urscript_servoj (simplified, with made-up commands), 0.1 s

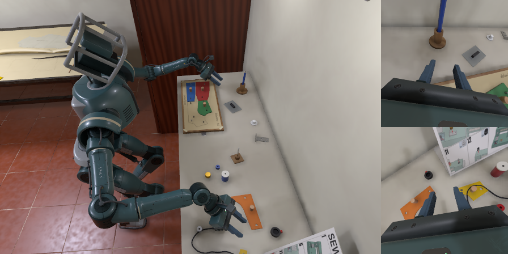R joints 78 82 -83 94 -127 51 51, 547 -556 96, 66 -32 -68, -43 -90 0, 44. L joints 31 47 -14 93 -119 60 -11, 610 343 74, 74 -30 -61, -38 -92 0, 44. Torso joints 257. Base. Camera 385 -896 979, 2 69 -72, 100 -7 -5
right: servoj([1.3687, 1.4270, -1.4456, 1.6373, -2.2116, 0.8957, 0.8970])
right: rq_move(154)
left: servoj([0.5460, 0.8175, -0.2440, 1.6187, -2.0729, 1.0546, -0.1860])
left: rq_move(152)
set_torso([0.257])
set_base([0.000, 0.000, 0.0000])

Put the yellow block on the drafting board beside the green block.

right: servoj([1.3882, 1.4155, -1.5050, 1.5728, -2.2906, 0.9350, 1.0402])
left: servoj([0.7028, 0.7070, -0.3150, 1.4036, -2.1242, 1.0048, -0.2493])
